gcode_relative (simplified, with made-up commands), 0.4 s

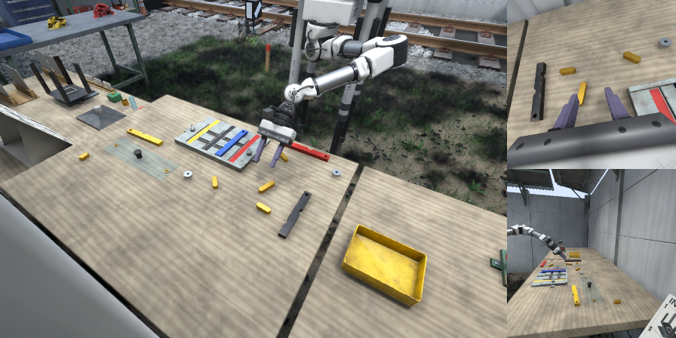R 859 81 82, 70 -1 -71, -2 -100 0, 48. Base. Camera 1379 357 615, -61 -38 -70, -52 85 0

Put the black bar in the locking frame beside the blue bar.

G91 G1 X37.5 Y87.1 Z-1.2 A-0.2 B-0.6 C-0.1 S47.7
